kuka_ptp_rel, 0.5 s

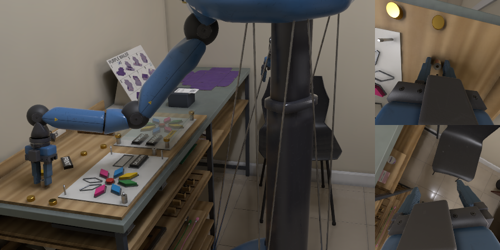R joints 35 7 128 1 -105 -20, 441 -469 971, 41 -28 -87, -29 -94 17, 94. L joints 64 35 67 -9 -97 62, 298 749 857, -11 14 -98, 79 61 0, 32. Torso joints 658. Base. Camera -1111 1067 1533, 79 -51 -35, -56 -83 -5

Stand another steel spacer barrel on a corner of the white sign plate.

L: PTP_REL {A1 -0.01, A2 0.05, A3 -0.63, A4 -0.02, A5 0.47, A6 0.12}
L: GRIP(12.3)
